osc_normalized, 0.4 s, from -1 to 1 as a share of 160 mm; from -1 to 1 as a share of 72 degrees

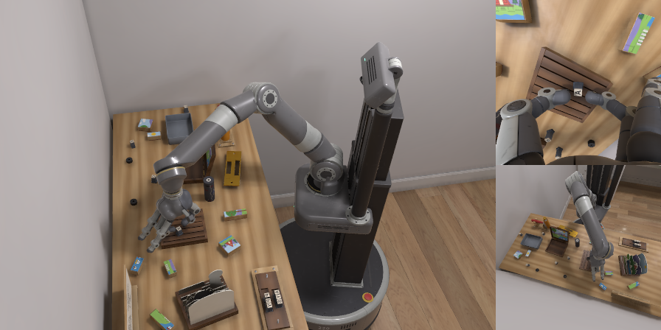R 563 316 57, 0 0 -100, 76 65 0, 24, tips 0 -25 157, 30 121 161, 0 22 159, -30 121 160. Base. Camera 254 1374 1433, 5 -71 -71, -100 -8 1

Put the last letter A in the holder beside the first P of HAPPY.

[-0.004, 0.002, -0.026, 0.000, 0.000, 0.000, 0.79, 0.000, 0.000, 0.000, 0.000, 0.000, 0.000, 0.000, -0.007, -0.002, 0.000, -0.009, 0.006, 0.000, 0.000, 0.000]
